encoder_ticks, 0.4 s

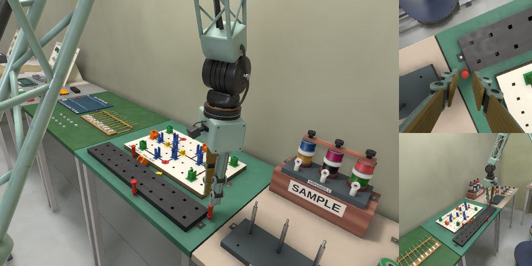R joints -8 25 132 0 23 38, 563 77 80, 0 0 -100, 50 86 0, 31. Torso joints 58. Base. Camera 103 -249 530, 69 58 -43, 67 -74 7
1956,2334,3553,2051,2306,2481,31,58,0,0,2048

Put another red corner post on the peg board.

1956,2364,3564,2051,2266,2480,31,57,0,0,2048
